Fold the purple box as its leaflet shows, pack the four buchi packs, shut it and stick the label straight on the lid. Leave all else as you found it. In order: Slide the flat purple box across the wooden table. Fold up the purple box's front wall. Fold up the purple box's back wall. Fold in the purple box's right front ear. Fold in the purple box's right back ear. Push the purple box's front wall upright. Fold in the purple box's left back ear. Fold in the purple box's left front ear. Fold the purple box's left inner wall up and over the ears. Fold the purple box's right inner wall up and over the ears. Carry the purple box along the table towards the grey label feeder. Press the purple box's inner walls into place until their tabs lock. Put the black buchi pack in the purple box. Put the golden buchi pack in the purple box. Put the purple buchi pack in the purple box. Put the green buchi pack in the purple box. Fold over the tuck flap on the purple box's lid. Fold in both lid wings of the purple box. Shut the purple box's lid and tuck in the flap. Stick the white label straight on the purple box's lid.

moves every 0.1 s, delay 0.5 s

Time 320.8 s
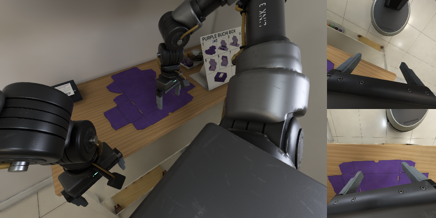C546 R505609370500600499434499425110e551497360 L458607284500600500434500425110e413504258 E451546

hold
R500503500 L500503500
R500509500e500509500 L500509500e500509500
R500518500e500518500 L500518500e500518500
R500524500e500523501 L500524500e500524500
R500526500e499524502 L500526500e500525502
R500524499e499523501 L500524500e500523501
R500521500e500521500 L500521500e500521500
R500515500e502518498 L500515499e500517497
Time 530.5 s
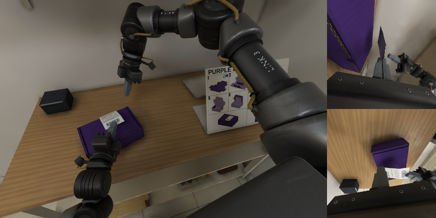C546 R459600371472594481556500417000e531524349 L452609339502508600495400508000e398629248 E476546

R489524492 L501508500
R496528497
R499529500 L500501500
R500529500
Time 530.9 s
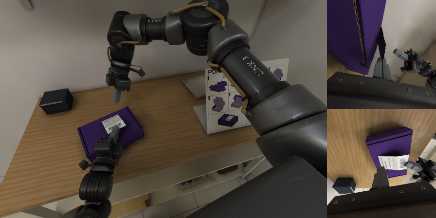C546 R446605362472594481556500417000e521529347 L452618339502507600494400507000e396629245 E476546

R501523500
R500516500
R500508500
hold
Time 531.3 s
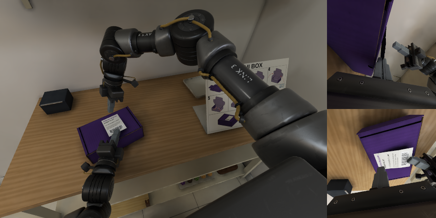C546 R441616359472594481556500417000e518536347 L452621339502507600494400507000e396629244 E476546

L500499500500500500500
hold
L500499500500500500513
L500499500
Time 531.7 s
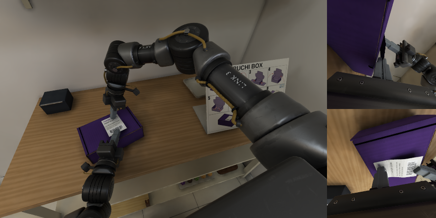C546 R441624359472594481556500417000e517541348 L452621339502507600495400507000e396629244 E476546

R500504500 L501498499
L503499496
L505500492
L508500487
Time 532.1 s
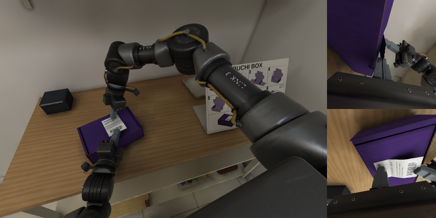C546 R441624359471594481556500417000e517541348 L452621340502507600495400507000e396629244 E476546

L512499484
L515494480e524517481
L516488478e531519477
L516483476e538521472
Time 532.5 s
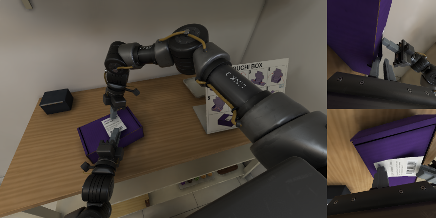C546 R441624359471594481556500417000e517541348 L453620338502507600495400507013e397630243 E476546

R500503499 L515482478e539518475
R503496496e504494501 L509488486
R506490491e510489503
R511490484e518489506
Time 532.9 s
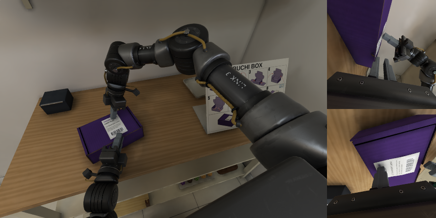C546 R441624359471594481556500417000e517541348 L458619331503507600495400508013e406637236 E476546

R515498478 L501500500
R512508483
R505513493
R501511499
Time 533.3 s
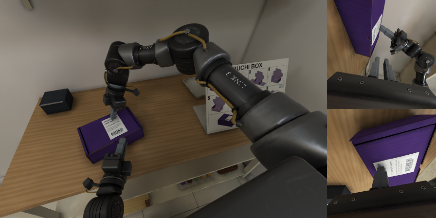C546 R442623358472594481556500417000e519539348 L463613323502508600495400508013e417642229 E476546

hold
R499504500
R500503499
R502496496
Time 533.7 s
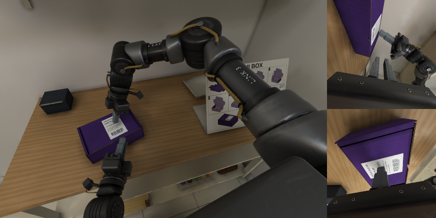C546 R447623351471594481556500417000e525539351 L463613323502507600495400507013e417642229 E476546

R506490491
R511490483
R515498477
R511508484
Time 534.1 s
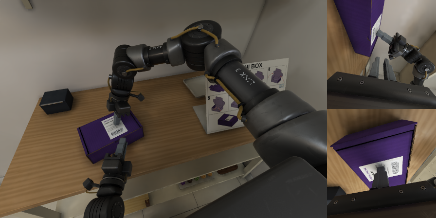C545 R447624351471594481556500417000e525539351 L463613323502507600495400507013e417642229 E476546

R505514494
R500511499
hold
hold
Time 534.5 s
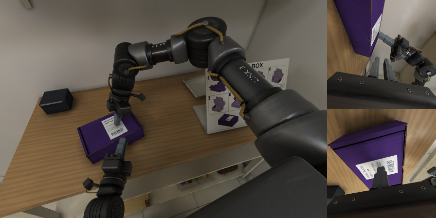C546 R450622347472594481556500417000e529538351 L463613323502507600495400507013e417641229 E476546

hold
hold
hold
hold
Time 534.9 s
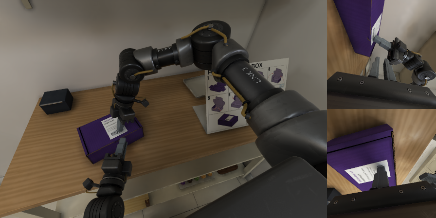C546 R452625343471594481556500417000e531540353 L463613323502507600495400507013e417642229 E476546

L499501500
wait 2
L499500501
hold
R499502500500500500540 L499498500500500500537
R499492500500500500540 L500485496e517505491
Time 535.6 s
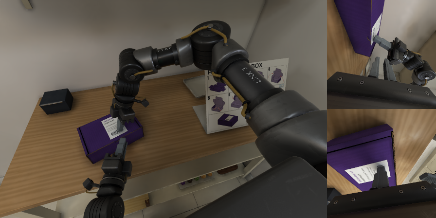C546 R452625343471594481556500417000e531540353 L463613323502507600495400507013e417642229 E476546

R500481501500500500540 L500474492e531507489
R503471502500500500540 L500479492
R508469504500500500531 L500492496
R515469510e516476499
R520469515
R524469517
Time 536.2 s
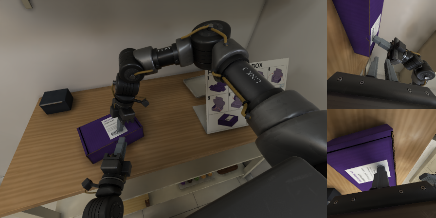C546 R452624343472594481556500417005e532539352 L463611322503507600495400507026e419642228 E476546

R525470516
R516481510
hold
R500500500
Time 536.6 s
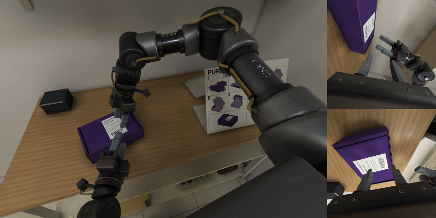C546 R455611345471594481555500417050e536531352 L463605320502507600495400507050e425644226 E476546

hold
R500500500
hold
hold
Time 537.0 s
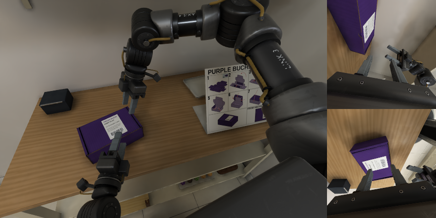C546 R464600351471594481556500417050e545523352 L463605320502507600495400507050e425644226 E476546

hold
hold
hold
hold
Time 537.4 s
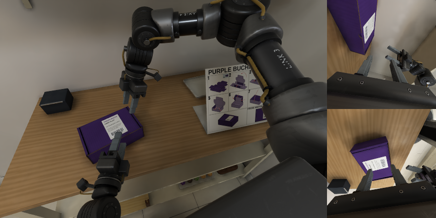C546 R465600351471594481556500417050e545523352 L463605320502507600495400507050e425643226 E476546

hold
hold
hold
hold
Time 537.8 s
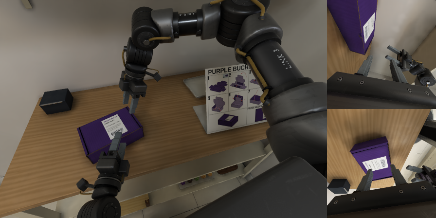C546 R465600351472594481556500417050e545523352 L463605320502507600495400507050e426643226 E476546

hold
hold
hold
hold
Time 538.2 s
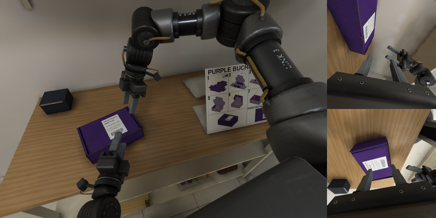C546 R465600351472594481556500417050e545523352 L463605320502507600495400507050e425643226 E476546

hold
hold
hold
hold
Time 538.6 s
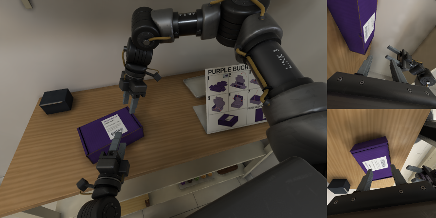C546 R465600351472594481556500417050e545523352 L463605320502507600495400507050e425643226 E476546

done
